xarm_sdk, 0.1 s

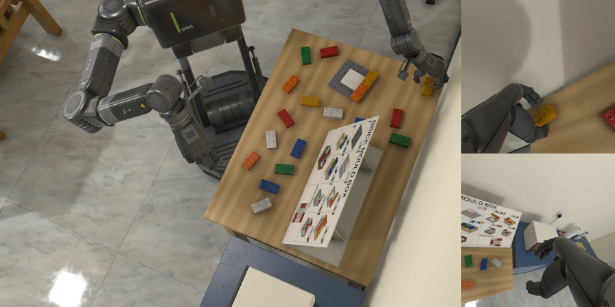R 510 -80 448, 0 0 -100, 97 26 0, 54, tips 15 12 124, 23 81 125, 6 81 125, -10 40 66, -22 39 59. L 356 661 53, 0 -1 -100, -57 -82 1, 44, tips 15 -17 124, 24 -76 125, 6 -76 125, -10 -40 66, -22 -39 60. Base. Camera 1061 42 1801, -36 -4 -93, 27 95 -15
right.set_servo_cartesian([510.1, -80.4, 447.6, -180.0, 0.3, 104.9])
right.set_gripper_position(481)
right.move_thumb(14.8, 12.0, 124.3)
right.move_index(23.5, 81.3, 125.1)
right.move_middle(5.8, 81.3, 125.3)
right.move_ring(-9.8, 40.2, 66.0)
right.move_little(-21.6, 39.4, 59.4)
left.set_servo_cartesian([356.0, 661.4, 52.9, 179.5, -0.3, -34.8])
left.set_gripper_position(392)
left.move_thumb(15.3, -17.2, 124.3)
left.move_index(23.7, -76.4, 125.4)
left.move_middle(5.9, -76.4, 124.9)
left.move_ring(-9.8, -40.5, 66.3)
left.move_little(-21.5, -38.8, 59.8)
base.move(0.0, 0.0, 0.0)

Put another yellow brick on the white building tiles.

right.set_servo_cartesian([510.2, -80.7, 447.5, -180.0, 0.2, 104.9])
right.set_gripper_position(479)
right.move_thumb(15.3, 11.8, 124.2)
right.move_index(23.5, 81.5, 125.1)
right.move_middle(6.1, 81.0, 125.0)
right.move_ring(-9.9, 40.2, 65.8)
right.move_little(-21.7, 39.5, 59.3)
left.set_servo_cartesian([354.0, 671.8, 49.2, 180.0, 0.2, -34.0])
left.set_gripper_position(395)
left.move_thumb(15.4, -16.8, 124.3)
left.move_index(23.6, -76.7, 125.3)
left.move_middle(5.9, -76.6, 124.9)
left.move_ring(-9.8, -40.5, 65.5)
left.move_little(-20.4, -38.7, 59.5)
base.move(0.1, -0.1, 0.0)
